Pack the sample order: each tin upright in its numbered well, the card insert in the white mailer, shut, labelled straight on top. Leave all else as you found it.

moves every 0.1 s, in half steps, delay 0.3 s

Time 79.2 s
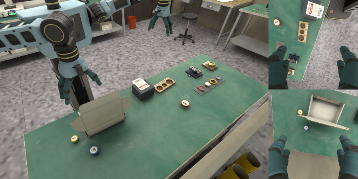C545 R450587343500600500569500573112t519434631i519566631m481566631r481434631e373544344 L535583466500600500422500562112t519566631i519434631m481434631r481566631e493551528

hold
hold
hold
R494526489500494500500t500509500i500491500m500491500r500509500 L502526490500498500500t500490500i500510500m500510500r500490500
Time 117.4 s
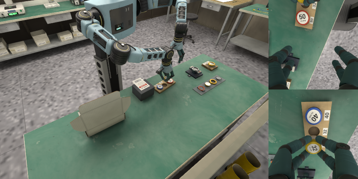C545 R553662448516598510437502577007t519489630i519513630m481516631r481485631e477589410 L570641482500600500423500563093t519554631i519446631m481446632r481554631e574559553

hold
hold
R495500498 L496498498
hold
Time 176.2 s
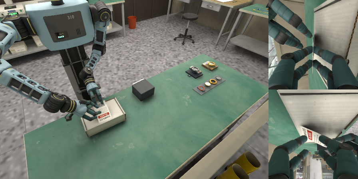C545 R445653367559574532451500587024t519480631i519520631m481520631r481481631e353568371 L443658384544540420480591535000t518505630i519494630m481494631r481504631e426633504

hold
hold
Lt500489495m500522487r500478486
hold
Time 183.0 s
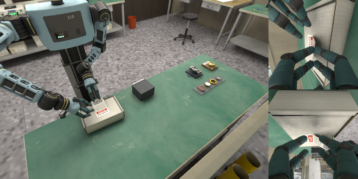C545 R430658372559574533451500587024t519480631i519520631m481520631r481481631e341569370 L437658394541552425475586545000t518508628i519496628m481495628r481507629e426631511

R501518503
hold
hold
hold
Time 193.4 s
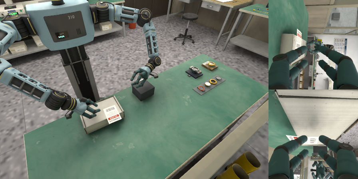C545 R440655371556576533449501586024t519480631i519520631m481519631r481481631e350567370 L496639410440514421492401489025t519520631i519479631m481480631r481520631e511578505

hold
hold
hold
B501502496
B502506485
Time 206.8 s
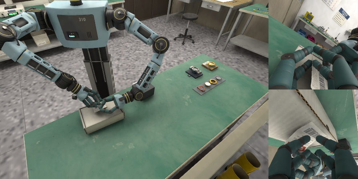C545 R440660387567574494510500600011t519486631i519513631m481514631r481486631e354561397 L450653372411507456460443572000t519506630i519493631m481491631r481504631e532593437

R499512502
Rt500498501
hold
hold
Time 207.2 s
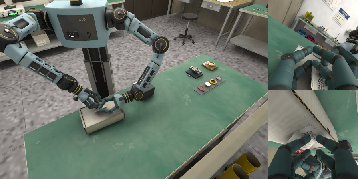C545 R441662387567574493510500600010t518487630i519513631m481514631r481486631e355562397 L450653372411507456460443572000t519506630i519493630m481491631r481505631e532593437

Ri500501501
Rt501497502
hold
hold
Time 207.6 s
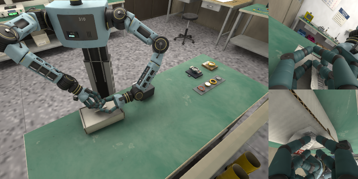C545 R441662387567574493510500599010t518487630i519513631m481514631r481486631e355563397 L450653372411507456460443572000t519506630i519493630m481491631r481504631e532593437

R498512504i500502501
R498514504t501496502
hold
Rt501495502
Rt502495502
hold
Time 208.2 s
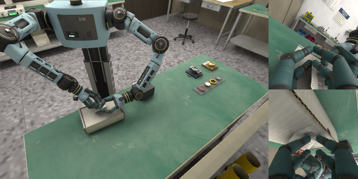C545 R440662387567574493510500599010t518488631i519514631m481514631r481486631e355563397 L450653372411507456460443572000t519506630i519493630m481492631r481505631e532593437

Rt502494502
hold
R499516502
Rt502493502
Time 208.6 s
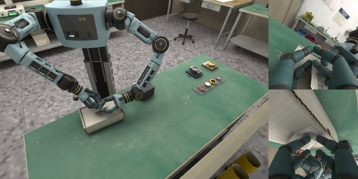C545 R440662387567574493510500600010t518487631i519513631m481514631r481486631e355562397 L450653372411507456460443572000t519506630i519493630m481491631r481505631e532593437

Ri500503501
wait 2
Lt500500499i500502499m500502498r500498498
Rt503492503i500503502 Lt500505500i500496500m500497499r500504499
Lt500511501i500489501m500492500r500511500
Ri500504502 Lt500512501i500487501m500491501r500513501
Li500490501m500492501
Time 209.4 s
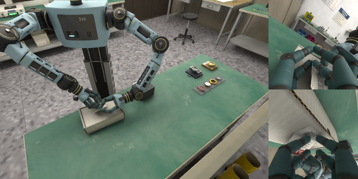C545 R441662387567574493510500600010t518487630i519513631m481514631r481486631e355563397 L450653372411507456460443572000t519507630i519493630m481491630r481505631e532593437

Rt503492503 Lt500504500i500495500m500494501
Rt503491503 Lt500501500i500499500
Lt500499500
Ri500505502 Li500501500
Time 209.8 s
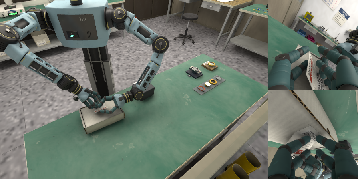C545 R441662387567574493510500600010t518487631i519513631m481514631r481486631e355563397 L450653372411507456460443572021t519519631i519482631m481484631r481516631e532593437

Lm500498501
Li500501500r500499500
Rt504490503 Lt500499500m500499501
Ri500506502 Li500501500
L499500497
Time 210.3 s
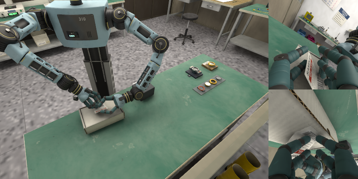C545 R441662387567574493510501600010t518487631i519513631m481514631r481486631e355563397 L450653372411507456460443572021t519518631i519482631m481482631r481518631e532593437

L500500496m500500501
L501500492
Rt503489503 L503498488m500501500
L504498486
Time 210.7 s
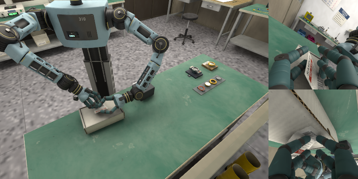C545 R441662387567574493510501600011t519487631i519514631m481514631r481486631e355563397 L450653372411507456460443572019t519517631i519483631m481482632r481517631e532593437

L506498485
R497516501 L506498485m500497500
L505500489m500499500
Rt503489504
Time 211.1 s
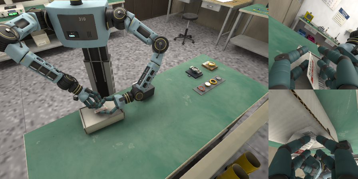C545 R441662388567574493510501600011t519487631i519514631m481514631r481486631e355563397 L450652371411507456460443572019t519517631i519483631m481484631r481517631e531593436

L500500496
Rt503488504
hold
hold
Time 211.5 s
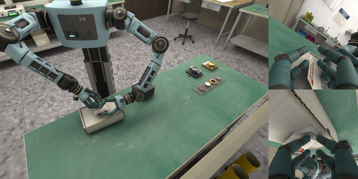C545 R441662388567574493510501600012t519487631i519515632m481514631r481486631e355562397 L451652369411507456460443572019t519517631i519483631m481483631r481517631e531593436

hold
hold
Ri500503501 L500502496
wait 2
Ri500503500
Rt503487503i500502500
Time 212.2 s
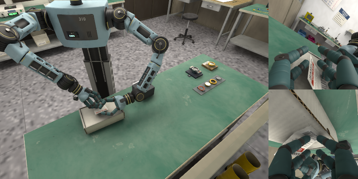C545 R441661388567574493510501600012t519487631i519515632m481514631r481486631e355562397 L451653369411507456460443572019t519517631i519483631m481483631r481517631e531593436

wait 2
L504500486
Ri500500501 L511498474
Ri500499500 L520494470
L529490474504500502500
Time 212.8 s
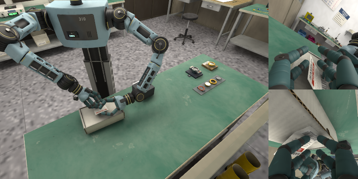C545 R441662388567574493510501600014t519486631i519516631m481514631r481486631e355562397 L451653369411507456460443572019t519517631i519483631m481483631r481517631e531593436

L550482496507500503500
L570472516511500505500
Ri500499500 L589466537515500506500
Ri500498500 L598460546516500507500
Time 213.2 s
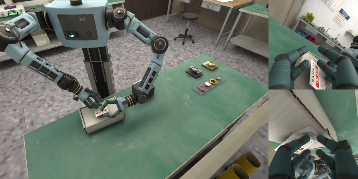C545 R441662388567574493510501600014t519486631i519516631m481514631r481486631e355562397 L456651365410507456460442571019t519517631i519483631m481483631r481517631e531592435

L603458548517500510500
Rt503489503 L602458547517500510500
Ri500498499 L589462542516500509500
L570470534514502508500
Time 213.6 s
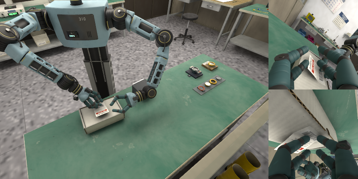C545 R441662388567574493510501600014t519485631i519515632m481514631r481486631e355562397 L472645372410508456462434565019t519517631i519483631m481483631r481517631e538584443

Ri500498499 L543482521
Ri500499500
L506498501
Ri500501500 L501500498500500500500
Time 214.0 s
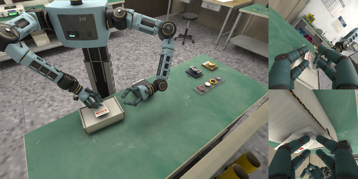C545 R441662388567574493510501600012t519485631i519514631m481514631r481486631e355562397 L485639378410507457466427560019t519517631i519483631m481483631r481517631e542578451

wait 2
R498508499
R498500499t503490504
R499488497
R502474495
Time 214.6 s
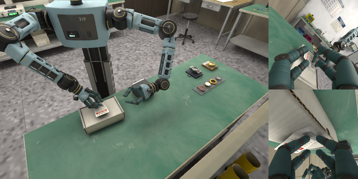C545 R441662388567574493510501600012t519486631i519514631m481514631r481486631e355562397 L486639378410507457466427560019t519517631i519483631m481483631r481517631e542578452

R510466483
R521466472t499503498
R530480463t498508497
R531500459t497509497
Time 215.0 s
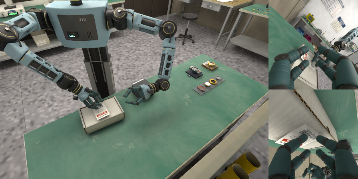C545 R441659387567574494510500600021t521477635i519514631m481514631r481486631e355559397 L486639378410507457466427559019t519517631i519483631m481483631r481517631e542578452

R523520469
R512530479t499503499
R503532493
R498526499
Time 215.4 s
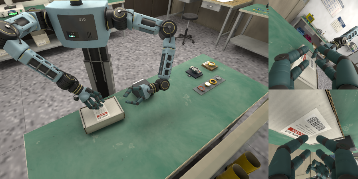C545 R446657381567574494510499600014t519484632i519514631m481514631r481486631e358561397 L486639378410507457466427559019t519517631i519483631m481483631r481517631e542578452

R498518504
R498512504
hold
hold
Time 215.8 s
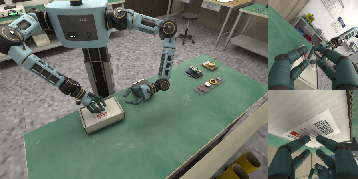C545 R447661379567574494510500600012t518487631i519514631m481514631r481486631e359565397 L486639378410507457466427559019t519517631i519483631m481483631r481517631e542578452

hold
Rt501499501i500500501
R498502504t502499501
R498494504
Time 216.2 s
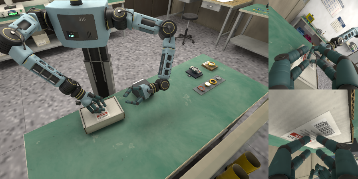C545 R447661379567574493510500600011t518487631i519514631m481514631r481486631e359565397 L486639378410507457466427560019t519517631i519483631m481483631r481517631e542578452

R501484498t502499501
R504474491
R512474473
R521484459t499500499
R520504461
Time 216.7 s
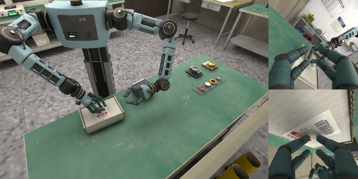C545 R447660378567574494510500600013t520486632i519514632m481514631r481486631e359564397 L486639378410507457466427559019t519517631i519483631m481483631r481517631e542578452

R515518472
R506524487
R500522496
R497516501
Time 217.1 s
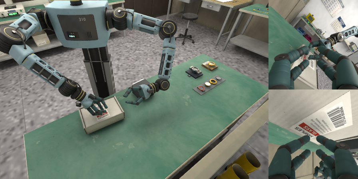C545 R451659372567574494509499600012t519486631i519514632m481514631r481486631e362566397 L486639378410507457466427559019t519517631i519483631m481483631r481517631e542578452

R498512504
Rt500500501
hold
Rt501500501
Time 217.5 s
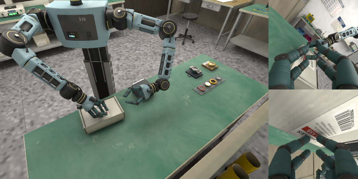C545 R451661371567574494510500600012t518486630i519514631m481514631r481486631e362569397 L486639378410507457466427560019t519517631i519483631m481483631r481517631e542578452

hold
R498512504i500499499
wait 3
Ri500498500
Rt502498502
hold
hold
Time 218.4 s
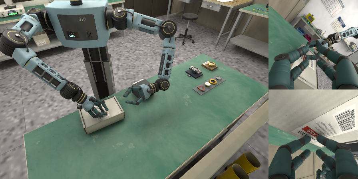C545 R451661371567574493510501599012t518487631i519515631m481514631r481486631e362569397 L486639378410507457466427560019t519517631i519483631m481483631r481517631e542578452

hold
Rt502497501i500497499
hold
Rt502496501
hold
Ri500497500
hold
Rt503496502
hold
R497508501t503497502
R497500501
R497490503i500498499
R492474503i500501500
R490470502
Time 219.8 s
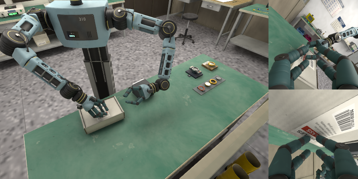C545 R451661371567574493510500600010t519487631i519513631m481514631r481486631e362568397 L486639378410507457466427560019t519517631i519483631m481483631r481517631e542578452

R492474503t499500499i500502500
Rt498502499
hold
Rt499502499
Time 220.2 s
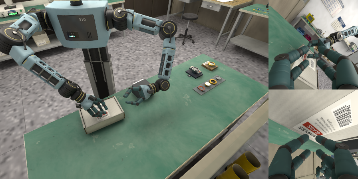C545 R450657371567574494510500600013t521483633i519513631m481514631r481486631e361564397 L486639378410507457466427559019t519517631i519483631m481483631r481517631e542578452

Rt499501499
R495498502t499495499i500506500m500506500r500495500
R476490500t500488500i500512500m500512500r500488500
R450480500t500489500
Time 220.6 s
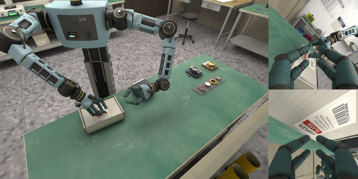C545 R450657371567574494510500600012t519486631i519514631m481514631r481486631e361564397 L486639378410507457466427559019t519517631i519483631m481483631r481517631e542578452

R420470497
R399464497
R388460496
R383458496
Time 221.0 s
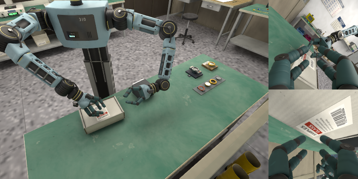C545 R444654371567574493510500600033t519475631i519524631m481524631r481475631e355561397 L486639378410507457466427559019t519517631i519483631m481483631r481517631e542578452

R386458495
R389458494
R403464496
R420472497
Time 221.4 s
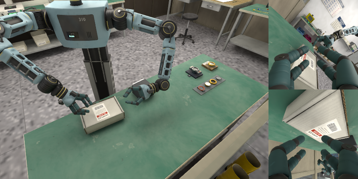C545 R425647369567574493510500599035t519474631i519526631m481526631r481474631e338556400 L486639378410507457466427560019t519517631i519483631m481483631r481517631e542578452

R450482500
hold
hold
hold
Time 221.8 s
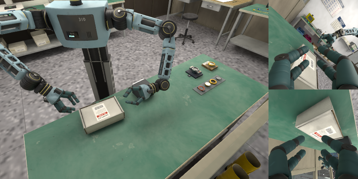C545 R412642369567574493510500600035t519474631i519526631m481526631r481474631e326553406 L486639378410507457466427560019t519517631i519483631m481483631r481517631e542578452

hold
hold
hold
hold
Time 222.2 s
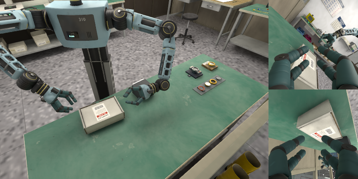C545 R411642368567574494510500600035t519474631i519526631m481526631r481474631e325553406 L486639378410507457466427559019t519517631i519483631m481483631r481517631e542578452

hold
hold
hold
hold
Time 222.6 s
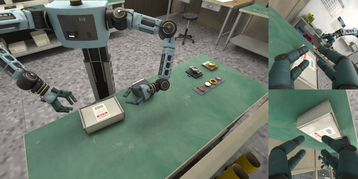C545 R411642369567574494510500600035t519474631i519526631m481526631r481474631e325553406 L486639378410507457466427559019t519517631i519483631m481483631r481517631e542578452

hold
hold
hold
hold
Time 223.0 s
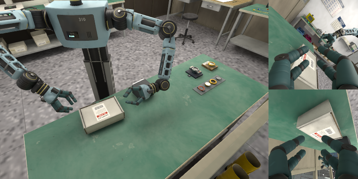C545 R411642368567574494510500600035t519474631i519526631m481526631r481474631e325553406 L486639378410507457466427559019t519517631i519483631m481483631r481517631e542578452

done
